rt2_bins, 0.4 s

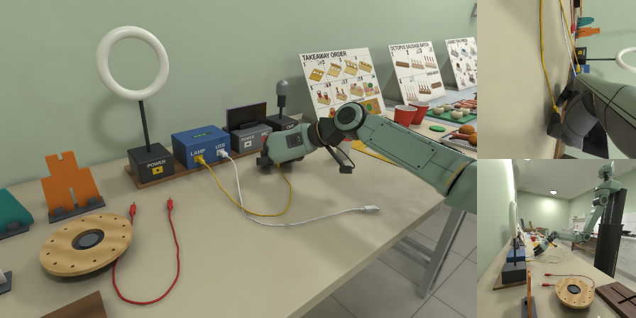R 759 1 5, 69 -29 -67, 39 92 0, 6, tips 23 38 128, 24 74 130, 8 53 86, -13 49 77. Camera 228 492 378, 74 -50 -45, -57 -82 -1

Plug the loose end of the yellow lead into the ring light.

0 128 128 126 128 128 128 247 128 130 128 128 125 129 128 128 131 128 128 130
